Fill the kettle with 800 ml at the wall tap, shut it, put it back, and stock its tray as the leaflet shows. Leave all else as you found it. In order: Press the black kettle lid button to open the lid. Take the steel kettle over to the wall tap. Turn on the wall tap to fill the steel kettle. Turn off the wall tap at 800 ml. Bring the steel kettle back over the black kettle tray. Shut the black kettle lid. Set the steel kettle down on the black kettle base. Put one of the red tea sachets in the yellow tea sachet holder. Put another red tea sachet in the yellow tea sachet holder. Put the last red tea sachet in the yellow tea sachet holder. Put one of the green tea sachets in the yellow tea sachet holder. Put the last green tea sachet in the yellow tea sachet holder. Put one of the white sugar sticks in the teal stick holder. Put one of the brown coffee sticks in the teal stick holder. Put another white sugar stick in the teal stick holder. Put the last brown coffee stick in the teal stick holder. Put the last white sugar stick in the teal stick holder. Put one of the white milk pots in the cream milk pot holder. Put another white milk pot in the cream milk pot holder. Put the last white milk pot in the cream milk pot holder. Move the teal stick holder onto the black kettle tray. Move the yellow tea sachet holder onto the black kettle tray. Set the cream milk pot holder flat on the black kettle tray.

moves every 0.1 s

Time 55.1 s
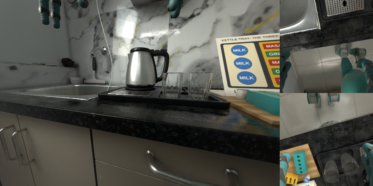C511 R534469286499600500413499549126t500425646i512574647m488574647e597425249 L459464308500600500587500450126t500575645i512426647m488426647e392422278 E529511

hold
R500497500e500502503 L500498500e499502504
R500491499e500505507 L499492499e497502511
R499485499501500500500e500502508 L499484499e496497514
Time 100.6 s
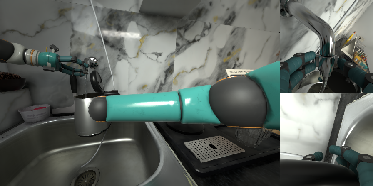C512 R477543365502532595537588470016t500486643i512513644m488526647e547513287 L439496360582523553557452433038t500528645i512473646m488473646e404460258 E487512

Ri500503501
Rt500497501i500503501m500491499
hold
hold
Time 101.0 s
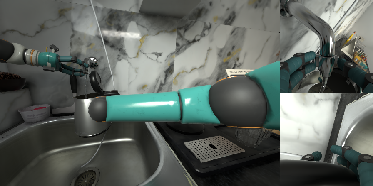C512 R477543365502532595537588470021t500483644i512516645m488527647e547513287 L439496360582523553557452433038t500528645i512473646m488473646e404460258 E487512

Rm500490498
Rt500501500i500499500m500489498
Rt500502500
Rt500502499
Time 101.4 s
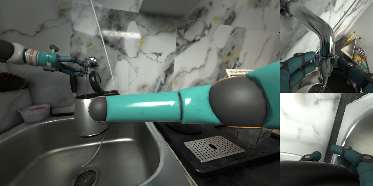C512 R477543365502532595537588470021t500482644i512515645m488527647e547513287 L439496360582523553557452433038t500528645i512473646m488473646e404460258 E487512

hold
hold
Rt500499500i500501500m500490498
hold
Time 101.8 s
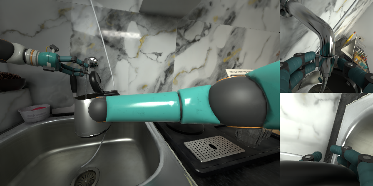C512 R477543365502531595538588470020t500484643i512515645m488527647e547513287 L439496360582523553557452433038t500528645i512473646m488473646e404460258 E487512

hold
Rt500501500i500499500m500489498
Rt500504499i500497499m500487497
Rt500505499i500496499m500486497
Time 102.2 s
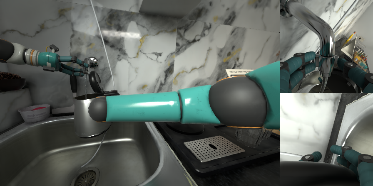C512 R477543365502531595537588470020t500483643i512515645m488527647e547513287 L439496360582523553557452433038t500528645i512473646m488473646e404460258 E487512

Rt500504499i500498499m500487497
Rt500501500m500488498
Rt500499500i500502500m500489498
Rt500498501i500503501m500490499
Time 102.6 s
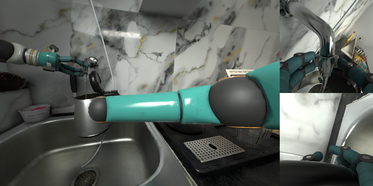C512 R477543365502531595538588470018t500485643i512513644m488527647e547513287 L439496360582523553557452433038t500528645i512473646m488473646e404460258 E487512

hold
Ri500501500m500489498
Rt500501500
hold
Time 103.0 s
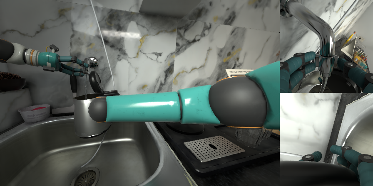C512 R477543365502531595537588470020t500483644i512515645m488527647e547513287 L439496360582523553557452433038t500528645i512473646m488473646e404460258 E487512

hold
hold
hold
hold
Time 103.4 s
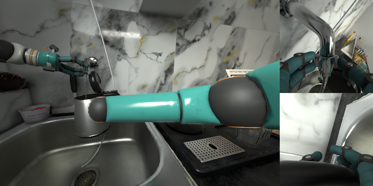C512 R477543365502531595538588470020t500484644i512515645m488527647e547513287 L439496360582523553557452433038t500528645i512473646m488473646e404460258 E487512

hold
hold
Ri500500501m500489498
Rt500499500
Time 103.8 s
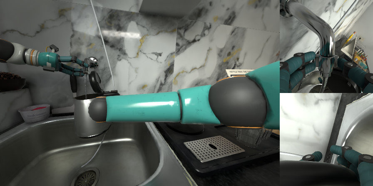C512 R477543365502531595538588470020t500484644i512515645m488527647e547513287 L439496360582523553556452433038t500528645i512473646m488473646e404460258 E487512

hold
Ri500501500m500490498
hold
Ri500500499
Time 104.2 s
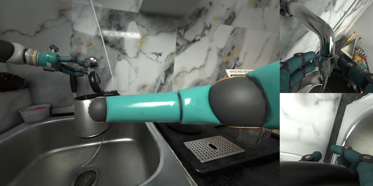C512 R477543365502531595538588470021t500483644i512516645m488527647e547513287 L439496360582523553556452433038t500528645i512473646m488473646e404460258 E487512

Rt500502499i500499499m500488498
Rt500504499i500497499m500487498
Rt500505498i500497499m500486497 L500497500500494503500
L501496499499486508500
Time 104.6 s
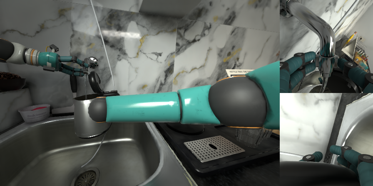C512 R477543365502531595538588470018t500485643i512514644m488527647e547513287 L439496360580524555559453435038t500528645i512473646m488473646e403457257 E487512

Rt500502500i500499500 L501496499498481511500
Rt500500501m500487498 L502496499498479512500
Rt500499501i500501501 L503496499497478513500
Rt500498501i500502501m500488499 L503497499497477514500
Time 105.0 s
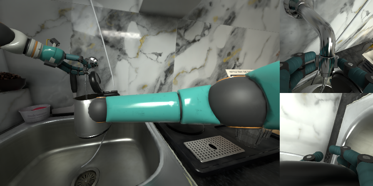C512 R477543365502531595538588471017t500486643i512513644m488527647e547513287 L440496359554538575583464458038t500528645i512473646m488473646e399442248 E487512

Rt500497501i500503501m500489499 L503497499497477514500
Rt500496501i500503501m500493499 L503498499496477514500e501495498
Rt500495501i500503501m500494499 L504498499496477514500
Ri500503501m500495499 L504499499497477514500
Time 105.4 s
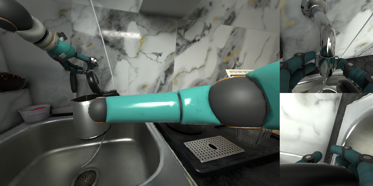C512 R477543365502531595538588471019t500483644i512516646m488524647e547513287 L440495359517550585598482491038t500528645i512473646m488473646e399439246 E487512

Rt500496501 L504499500497478514500e529489517
Ri500502500m500496499 L504499500497478514500e539486520
Ri500501500m500495499 L504499499498481512500
Rt500499500i500499500m500493499 L502499499499489506500
